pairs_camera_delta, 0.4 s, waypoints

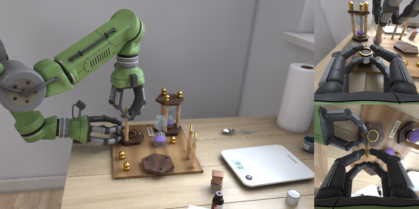R -87 27 862, -4 91 41, 88 -17 45, 7, tips 18 -9 146, 18 14 147, -18 5 145, -18 -6 145. L -126 83 925, 94 7 32, 27 39 -88, 13, tips 18 15 146, 18 -15 146, -18 -15 147, -18 15 147. Base. Camera 506, 4 -91 -41

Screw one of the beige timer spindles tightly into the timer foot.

R: position x=+0 y=+1 z=+1 rotation rx=-0.2 ry=+3.6 rz=+1.6 grip=+6 thumb thumb_x=+0 thumb_y=-2 thumb_z=+0 index index_x=+0 index_y=+3 index_z=+0 middle middle_x=+0 middle_y=+3 middle_z=+1 ring ring_x=+0 ring_y=-3 ring_z=+1 | L: position x=-3 y=+7 z=+7 rotation rx=-0.2 ry=-0.6 rz=+0.9 grip=+1 index index_x=+0 index_y=-1 index_z=+1 middle middle_x=+0 middle_y=-2 middle_z=+1 ring ring_x=+0 ring_y=+0 ring_z=+0 | base forward=+0 left=+0 turn_left=+0.0
